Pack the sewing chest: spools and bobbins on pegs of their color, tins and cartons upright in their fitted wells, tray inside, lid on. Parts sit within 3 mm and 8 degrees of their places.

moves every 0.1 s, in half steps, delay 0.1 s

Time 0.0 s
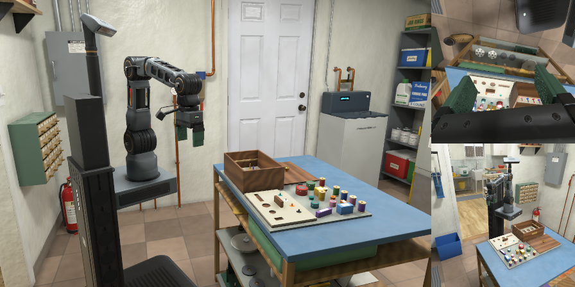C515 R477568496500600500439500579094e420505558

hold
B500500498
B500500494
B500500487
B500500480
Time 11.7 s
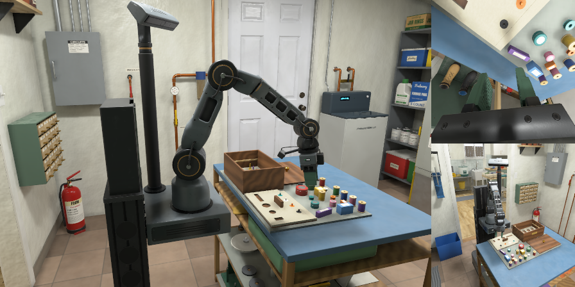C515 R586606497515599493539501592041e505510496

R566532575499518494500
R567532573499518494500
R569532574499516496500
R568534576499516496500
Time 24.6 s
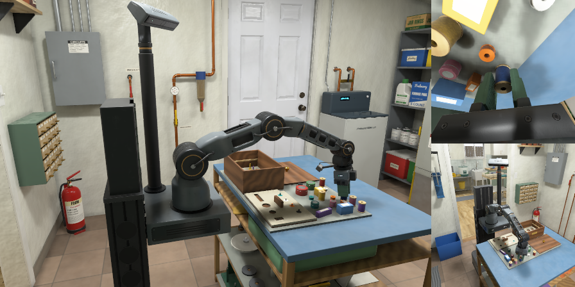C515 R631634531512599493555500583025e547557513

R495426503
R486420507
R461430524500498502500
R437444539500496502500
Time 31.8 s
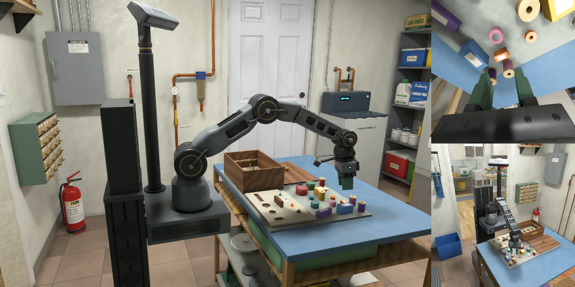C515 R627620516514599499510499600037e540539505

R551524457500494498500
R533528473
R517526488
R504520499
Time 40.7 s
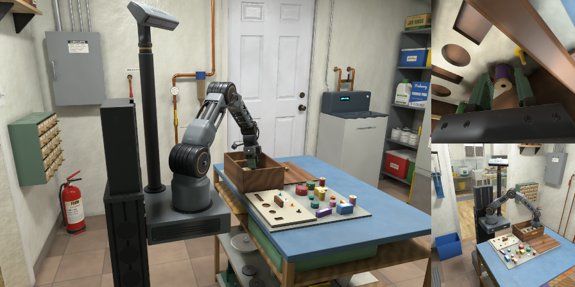C515 R545628604512599494540500592037e504529545

R501424496
R506416493500500500504
R524428479
R545448459498498500500
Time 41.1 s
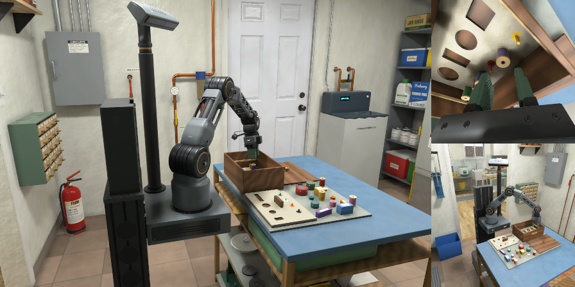C515 R545613603513599495540500592037e502524540

R563472443498496500500
R573488433500496500500
R578500430500496500500
R576508430500496500500
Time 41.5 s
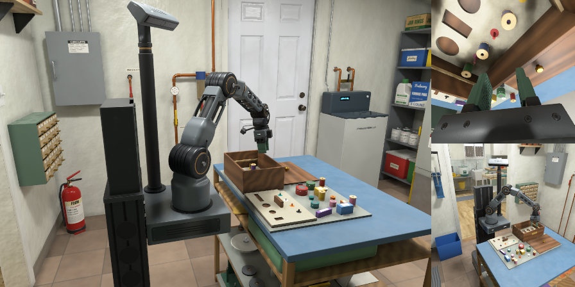C515 R558606592513599495537500593041e505521532

R576512430500496500500
R577512428500496500500
R579514428498496500500
R578514430499496498500
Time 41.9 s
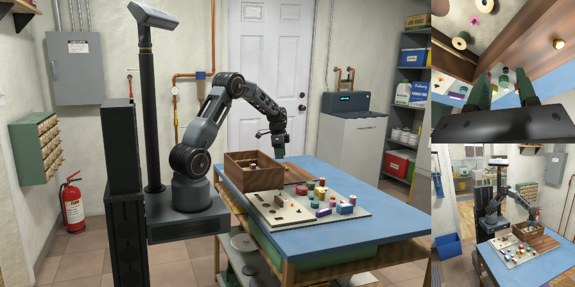C515 R577608573512599496534500594041e514522525

R576514430500496498500
R576512430500496500500
R576512430500496500500
R576514430500496500500
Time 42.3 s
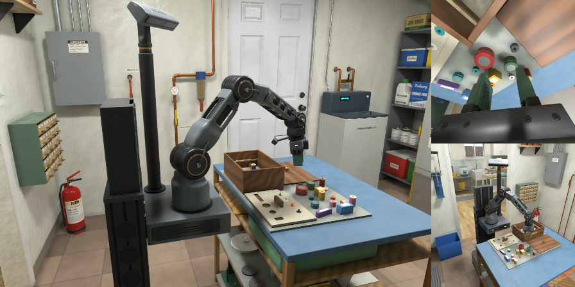C515 R592611559513599496531500595041e520524521

R577514428
R578514430499496498500
R578512430499496498500
R576512430500496500500
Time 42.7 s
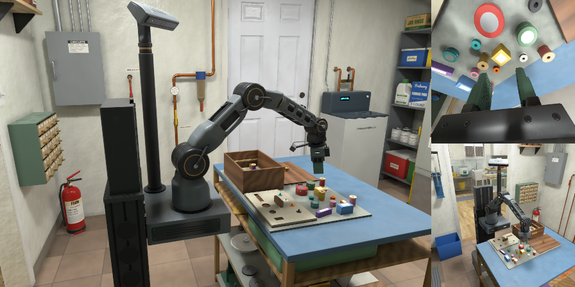C515 R612614542513599496528500596041e533533515

R576514430500496500500
R576516432500496498500
R571520435500496498500
R563526443
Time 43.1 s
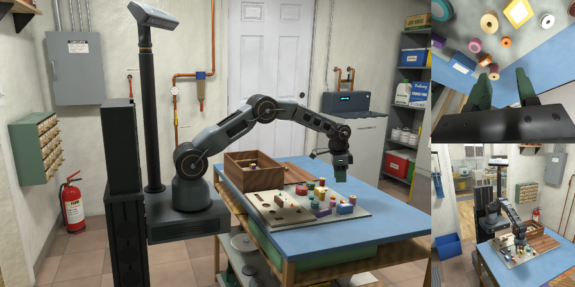C515 R626617528513599497525499597041e541542510

R539534464500498500500
R518540484
R507534496
R502524499
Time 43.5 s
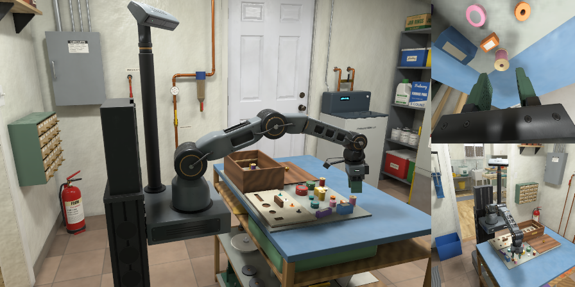C515 R636626519513599498524499597041e548555506

R500512500
R500506502
hold
hold
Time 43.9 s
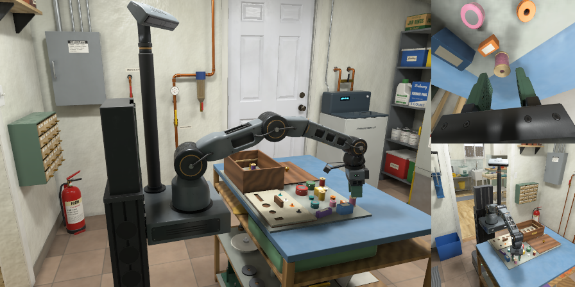C515 R636628519513599498524499597041e549556506

hold
R498506500
R498514500498500500500
R500522500
R500526500
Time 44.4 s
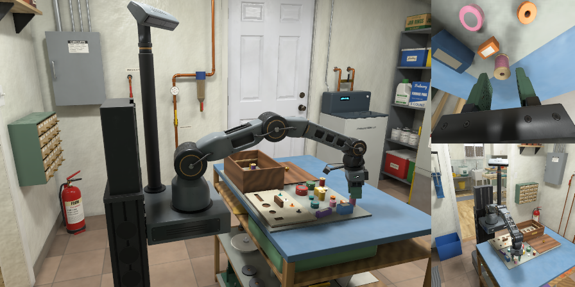C515 R636630519513599497524500597041e549557507

R500522498
R500514500
hold
R500500500
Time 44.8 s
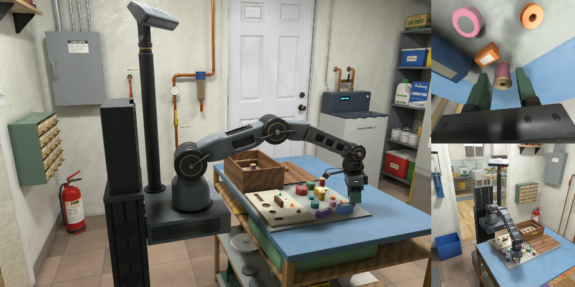C515 R636634519513599497524500597041e549558507

R500500498500500500460
hold
R500500500
hold
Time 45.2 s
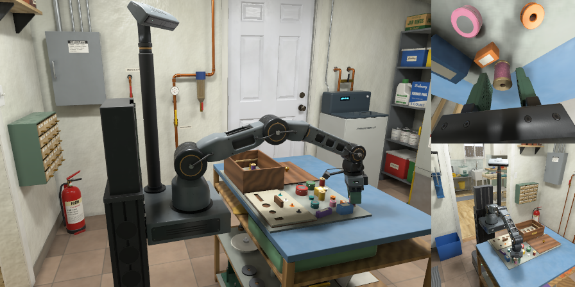C515 R636635519513599497524500597040e549558507

hold
hold
R500494500
R500470500
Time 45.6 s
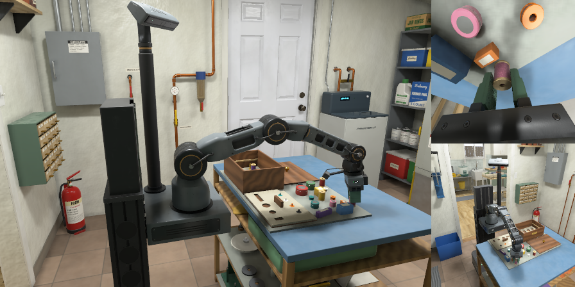C515 R636634519513599497524500597026e549558507

R500444500
R495426503
R486420509500504500500
R461430524500516500500
